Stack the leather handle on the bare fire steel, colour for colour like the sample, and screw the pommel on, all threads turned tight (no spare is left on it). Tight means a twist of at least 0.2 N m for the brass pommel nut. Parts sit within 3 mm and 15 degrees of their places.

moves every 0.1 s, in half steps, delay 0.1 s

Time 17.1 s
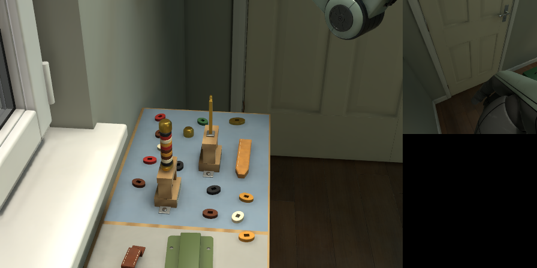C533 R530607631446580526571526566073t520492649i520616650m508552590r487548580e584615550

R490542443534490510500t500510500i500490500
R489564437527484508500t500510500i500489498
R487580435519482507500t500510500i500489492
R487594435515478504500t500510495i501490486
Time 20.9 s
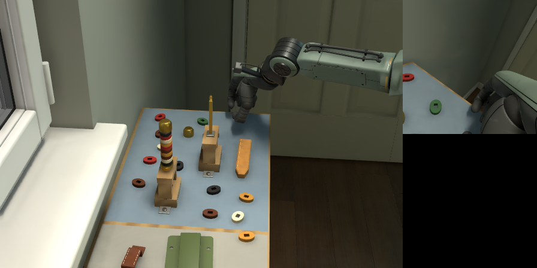C533 R523694577468595495484500599022t522528629i522585630m508552589r487548580e625627511

R474492469500470500500
R475504463499470504500
R481512464497474508500
R488514473495480511500
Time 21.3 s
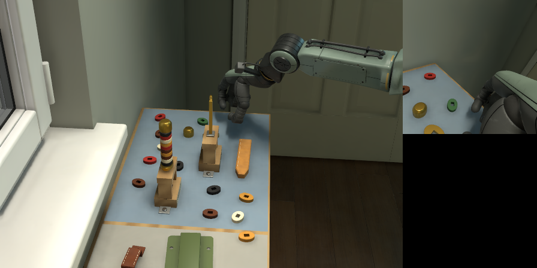C533 R518692571469594489466500594022t522527629i522585630m508552589r487548580e625627511

R494512485495486509500
R497508494
hold
R500500500
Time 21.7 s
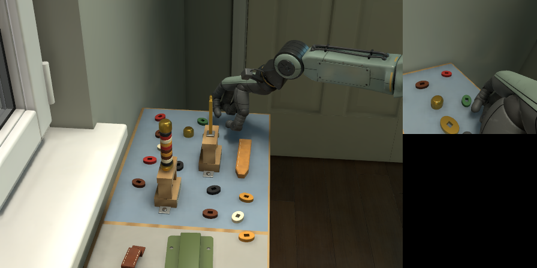C533 R516694567465592483456500590022t522527629i522585630m508552589r487548580e626626510

hold
R498500498
R489504493
R476508489500498500500
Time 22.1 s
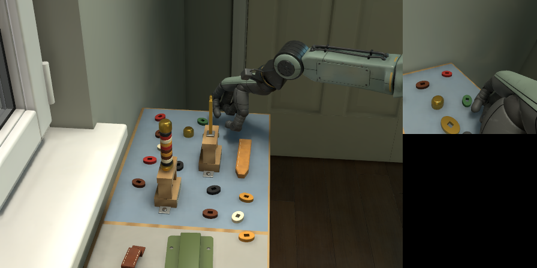C533 R515694567465592483456500590022t522527629i522585630m508552589r487548580e626626510

R468514484
R465520483500498500500
R476520487500498502500
R491518495
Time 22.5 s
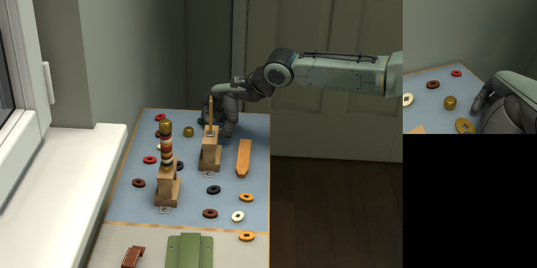C533 R509698563465592482454500589022t522527629i522585630m508552589r487548580e622627512

R498510498
R500502500500500500500
hold
hold
hold
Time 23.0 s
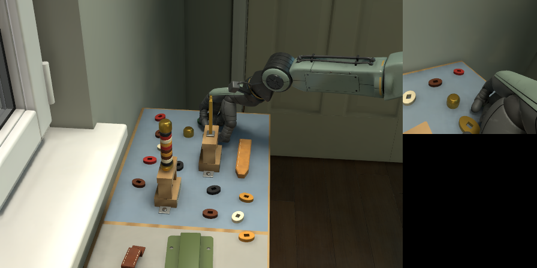C533 R508700563465592482454500589022t522527629i522585630m508552589r487548580e621627513

R500502500
R500504500
R500506500
R500506500
R500504500
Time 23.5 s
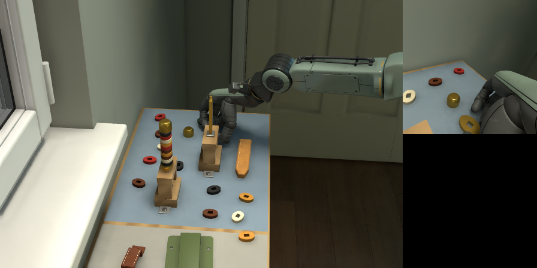C533 R508701563465592482454500589022t522527629i522585630m508552589r487548580e621627513

R500504500
R500506500
R500506500
R500506500
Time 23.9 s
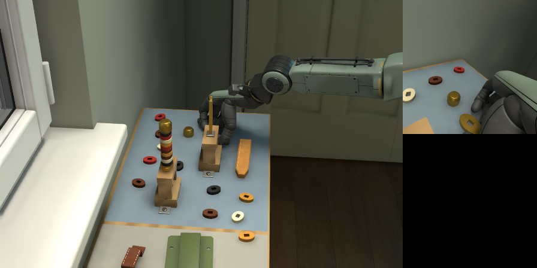C533 R508702563465592482454500589022t522527629i522585630m508552589r487548580e620627513

R500506500
R500500500
hold
hold
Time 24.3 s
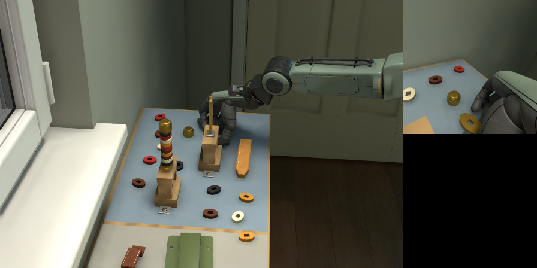C533 R508702563465592482454500589022t522527628i523585630m508552589r487548580e620627513

hold
hold
hold
R500496500t500502500i500499500
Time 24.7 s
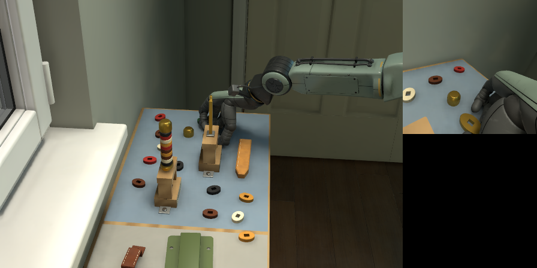C533 R508702563465592482454500589022t522527628i523585630m508552589r487548580e620627513

R500492502t500505500i500495500
R498492502
Ri500495500
Rt500502500i500495500
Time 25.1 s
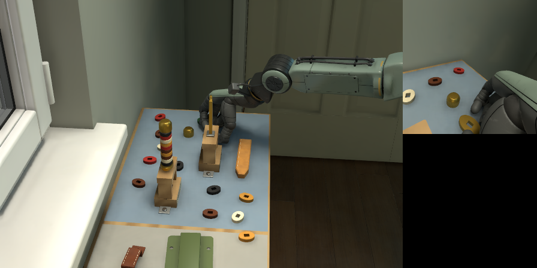C533 R508701563465592482454500589017t522531629i523581630m508552589r487548580e620627513

Ri500495500
Rt500502500i501495500
Rt500503500i501495500
Rt500504500i500495500
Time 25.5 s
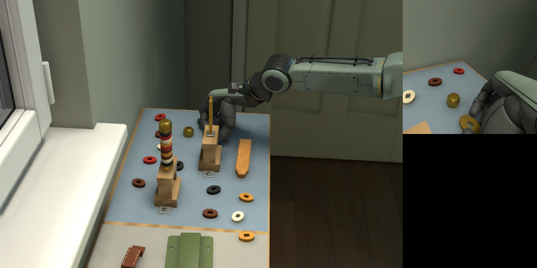C533 R508701563465592482454500589012t522533629i524576630m508552589r487548580e620627513

Rt500501499i500498499
Rt501505497i501494496m500500497r500500497
Rt501510495i502490494m500500496r500500496
R500498500498500500500t501511495i502489494
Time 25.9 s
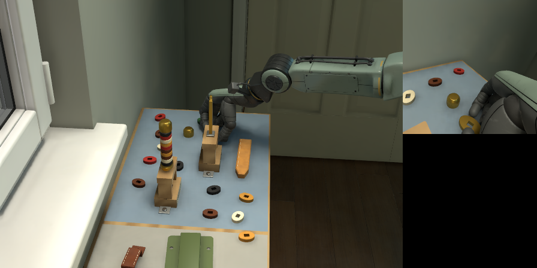C533 R508701563465592482454500589010t522534629i524575631m508552589r487548579e620627513

R500480498497496505500t501512495i502487494m500500496r500500497
R498460498495490509500m500500496r500500497
R497442496492484513500m500500496r500500497
R493426493488480516500m500500496r500500497
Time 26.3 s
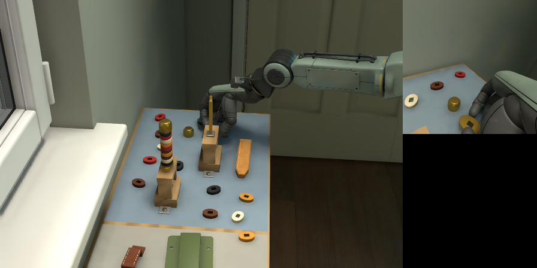C533 R508697563463590479451501587010t522534629i524575631m508552583r487549574e622627512

R492422489488472516500m500500496r500501497
R491428481488464514500
R491432477490460514500m500501497r500501497
R490434469489452510500
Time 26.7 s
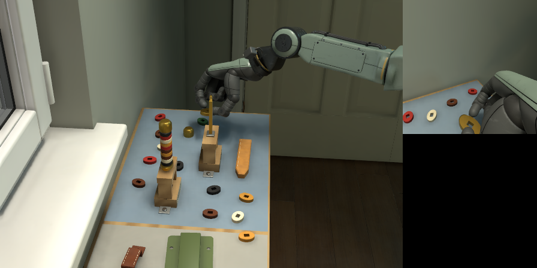C533 R506680559459584463434501575010t522534630i524575631m508552578r487549571e622627511

R491436461491442507500
R493440461496436503500m500501499r499502499
R497444460502434498500
R499446464510436497500
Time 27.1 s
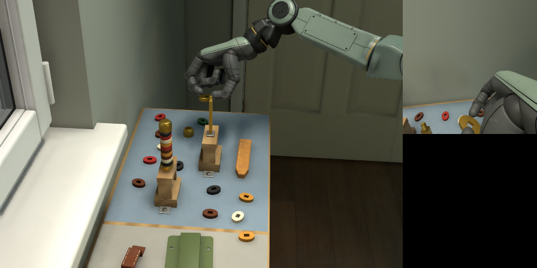C533 R505666550474580445409500543010t522534630i524575631m508553576r487550568e614627517

R502450469518440496500
R505460477524448497500
R505470481524458499500
R504484487518470500500
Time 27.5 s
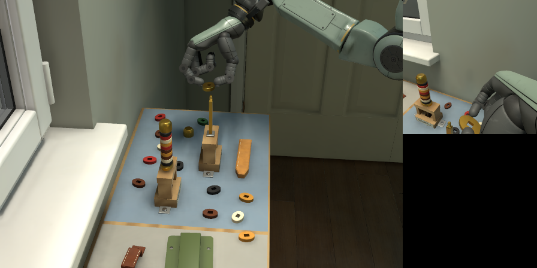C533 R506656544499587451400499500011t522534630i524575631m508554576r486552568e604625525

R503494492512480500500
R501500496506490499500
hold
hold
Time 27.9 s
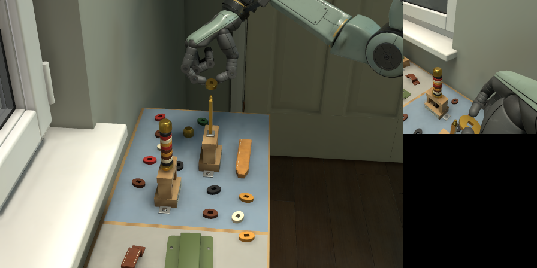C533 R507654542507592461401500483011t522534630i524575631m508554576r486552568e601625527

R499498492
R500500482
R498502474502498498500
R498504470501498496500
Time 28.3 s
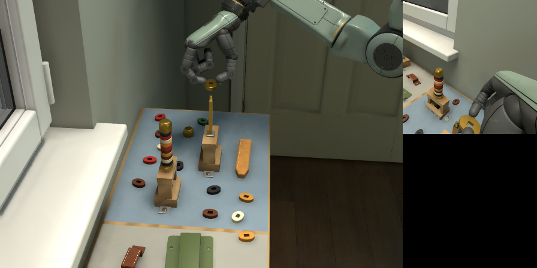C533 R507654540507592461401500483011t522534630i524575631m508554576r486552568e601625526

R499504476501498496500
R500506486
R499510494
R500512500
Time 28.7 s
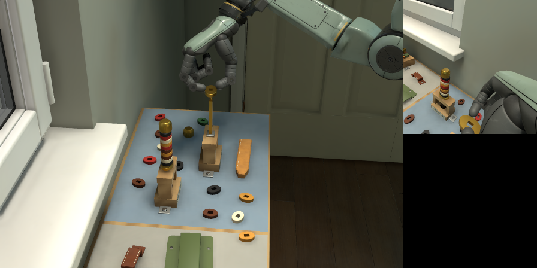C533 R507655535510592462402503482011t522534630i524575631m508554576r486552568e601625524

R500514502
R500518500
R500522500
R500528500
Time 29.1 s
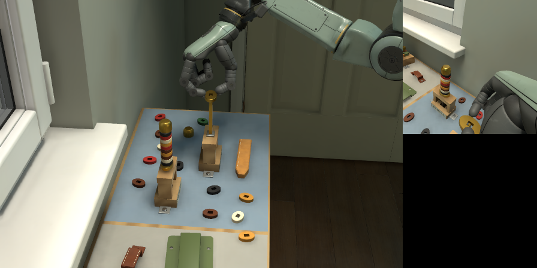C533 R507658535510592462402503482011t522534630i524575631m508554576r486552568e602625524

R500542500
R500554500
R502562500
R502566500
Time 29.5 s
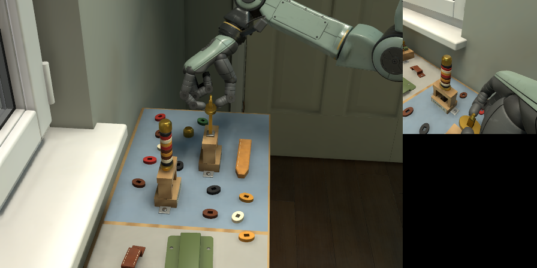C533 R507667535510592462402503482011t523534630i524574631m508554576r486552568e603626523

R502554500
R500536500
R500518500
R500508500t501510495i502491496
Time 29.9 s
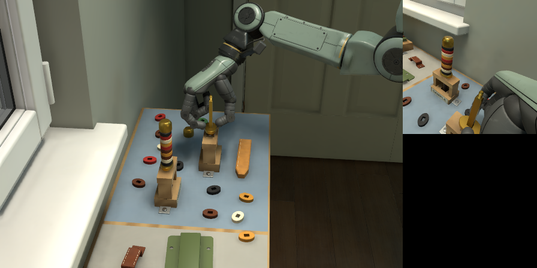C533 R507679535510592462402503482011t523534630i524574631m508554576r486552568e604626523

R500504500t500503499i500497499
Rt500499500i500501500
hold
Rt500498500i500501500
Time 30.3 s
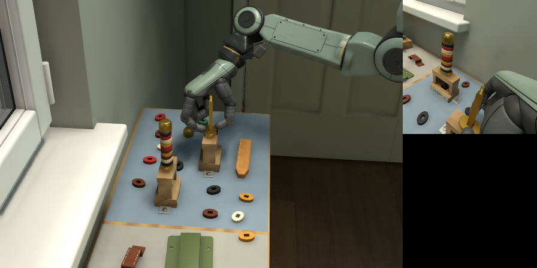C533 R507680535510592462402503482011t523534630i524575631m508554576r486552568e604626523

Rt500497500i499504500m500499503r500499503
Rt500496500i499506500m500499508r500498507
Rt500498499m500498509r501497508
Rt500500499m500499508r501498507
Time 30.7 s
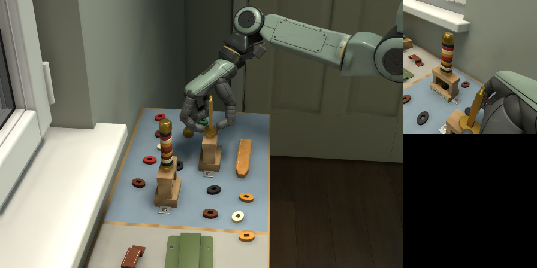C533 R507680535510592462402503482016t522531630i523578631m508553579r486550571e604626523

Rm500500506r500499505
Rr500500503
hold
Rm500500501r500500501
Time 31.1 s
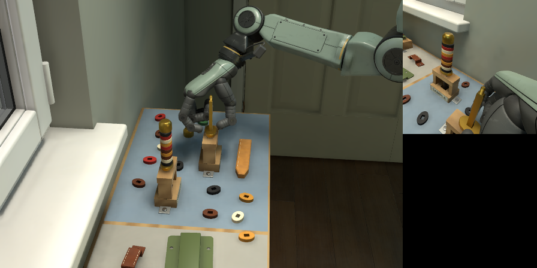C533 R507680535510592462402503482017t522531629i523581631m508552589r487548579e604626523

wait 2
R494496515498494500500t500497500i500503499
R486490530496488501500
R469488541494478501500t500498500
R455494542496466501500i500501500
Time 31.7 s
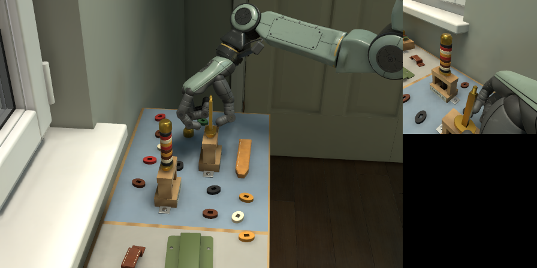C533 R506679538511591461403502477020t522529628i523583630m508552589r486548580e600625526

R444504532503460504500
R442520516509462507500
R445534493511466507500
R448544475511470509500
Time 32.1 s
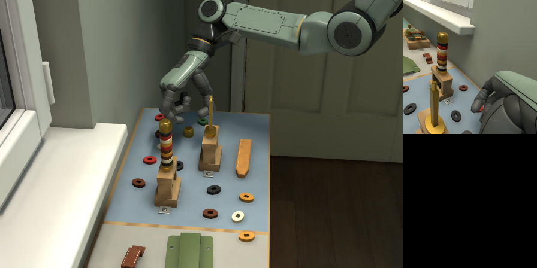C533 R495681545519592466413500451021t522528628i523584630m508552589r486548580e580617538

R453548466511472509500
R461548463509474509500
R473540465507478507500
R487528476505484505500
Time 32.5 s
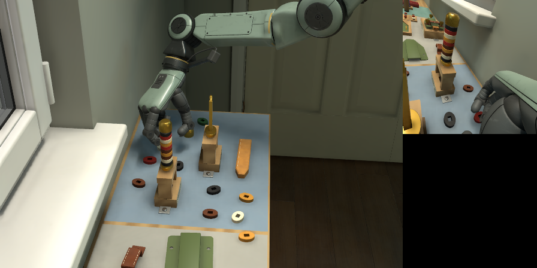C533 R485691539521595478426500433021t522528628i523584630m508552589r486548580e564608541

R496516488505490505500
hold
hold
R500500500
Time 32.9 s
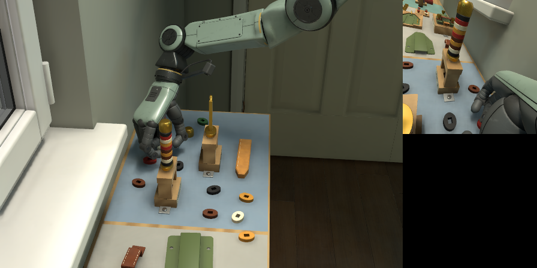C533 R483695536520596482432500426021t522528628i523584630m508552589r486548580e560605540

hold
hold
R509504491
R520508481
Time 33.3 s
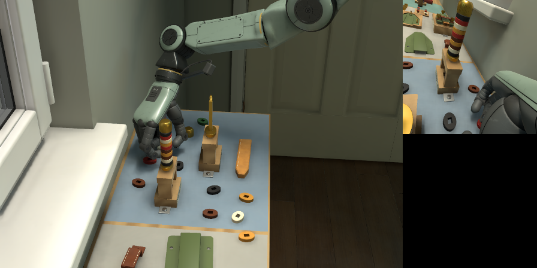C533 R483696536519597482432500427021t522528628i523584630m508552589r486548580e560606540

R527516474500502500500
R528520472500504500500
R519522479
R509520491
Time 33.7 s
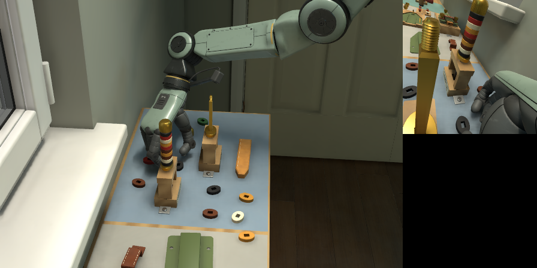C533 R488699531519597482431500428021t522528628i523584630m508552589r486548580e567611536

hold
hold
R500500500
Rt500503500i500497500
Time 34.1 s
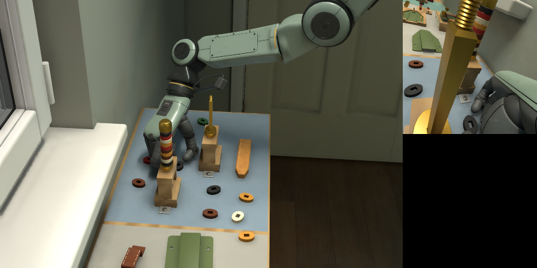C533 R489701530519596482431500428021t522528628i523584630m508552589r486548580e568612535

Rt500507500i501493500
Rt500510500i501491500
Rt500499500i500499500
Rt500501499i500499499m500500498r500500498
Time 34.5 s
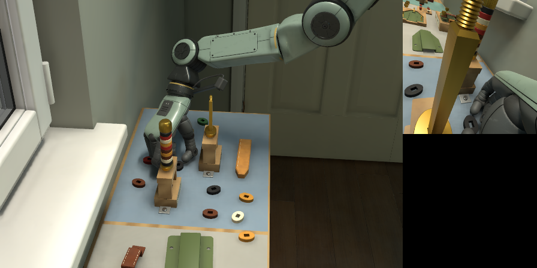C533 R489701530519597482431500428012t522534629i523578630m508552589r486548580e568612535

R500500500t500502498i500497498m500500496r500500496
Rt501505498
Rt500499501i500501501m500500502r500500502
Rt500501500i500499500m500500503r500500502
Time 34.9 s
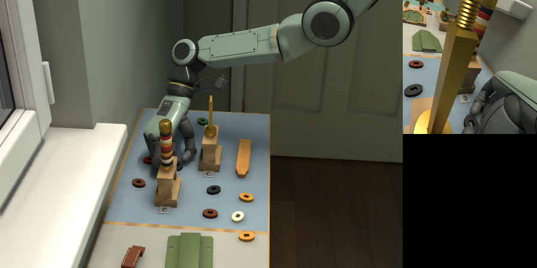C533 R489701530519597482431500428011t522535628i523577629m508552586r486548576e568612535

Rt500503499i500497499m500500498r500501499
Rt500501500i500499500m500500499r500500499
Rt500499501i500502501m500500501r500500501
Rt500496501i500504501
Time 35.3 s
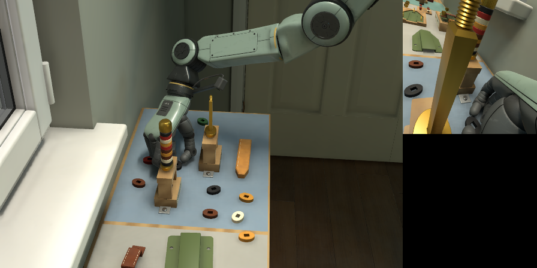C533 R489701530519596482431500428008t523537628i524576629m508552586r486549577e568612535

Rt500494501i499506501
Rt500495500m500500501r500500501
hold
Ri500501500
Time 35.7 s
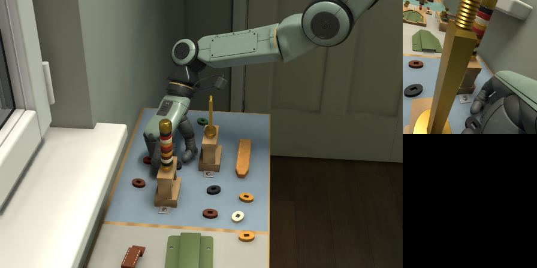C533 R489701530519596482431500428017t523531629i523582631m508552589r486549579e568612535

hold
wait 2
R498500502498506498500
R495500505495510497500
R495500505493510495500
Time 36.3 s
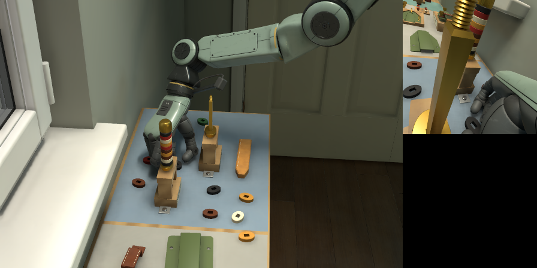C533 R489701530519596480429500430018t522530628i523583631m508552589r487549579e568612536

R495500505493512495500t500501500i500498500
R497500505495510497500t500505500i501495500
hold
R500500500500502498500i501495500
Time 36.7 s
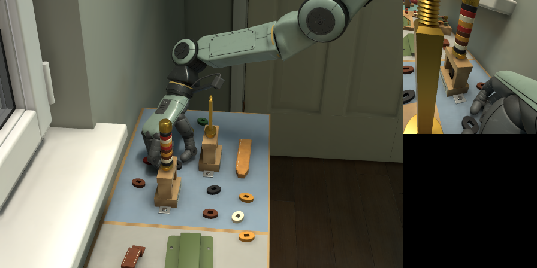C533 R488701531521595475424500435014t522533629i523579631m508552589r487549579e566610537

Ri500495500
Rt500501500i500495500
Rt499502500i500495500
Rt500499499i500499499
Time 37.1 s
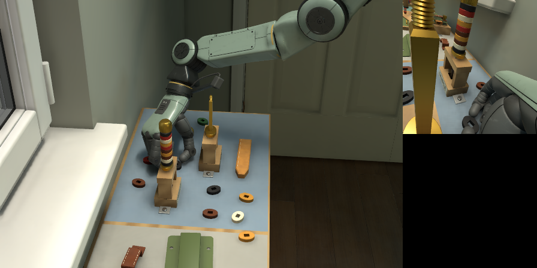C533 R488701531521594475423500436009t522535629i524574631m508552589r487549579e566610538

Rt500503498i500497498m500500498r500500499
Rt501506497i501494496m500500496r500500496
Rt501508498i501493497
R500496500t501503498i501496498m500500496r500500496
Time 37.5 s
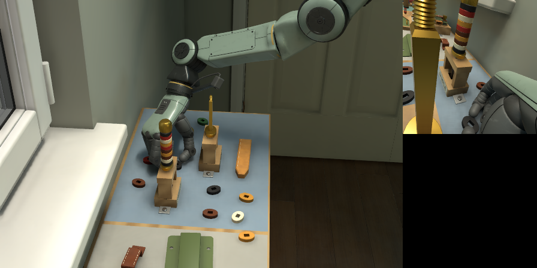C533 R488701530521594475423500436009t522535629i524574630m508552586r487549577e566610537

R500480502498502498500t500502499i500497499m500500496r500500497
R499460504495504497500m500500496r500500497
R498432512489510493500m500500496r500501497
R499410520484516488500t500502498m500500497r500501497
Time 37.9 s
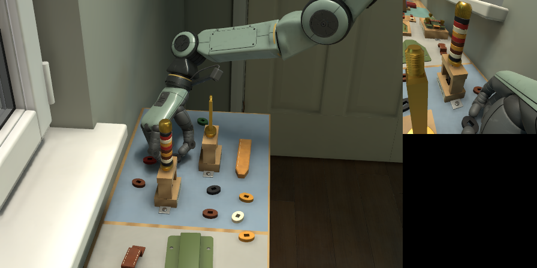C533 R487695531522593472422500438008t522536629i524574631m508552581r487549573e568611537

R509408525484520488500t501503498i501496498m500500497r500501497
R522414527486524490500t501504498i501495498m500501497r500501497
R532422526491522493500t500505497i501494497
R537430521496518499500t500506497i501493497m500501498r500501498
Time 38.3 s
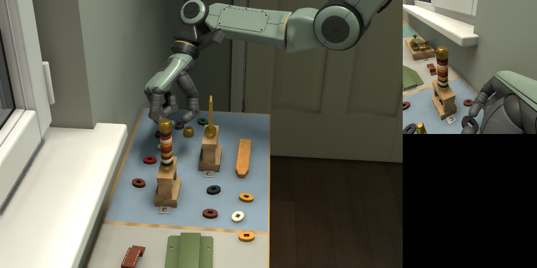C533 R490675536523588459413500451009t523536629i524574631m508553577r486550569e575615538

R541438519500516500500m500501499r500501499
R541442519504514499500
R545446516510514503500
R548450512515512506500
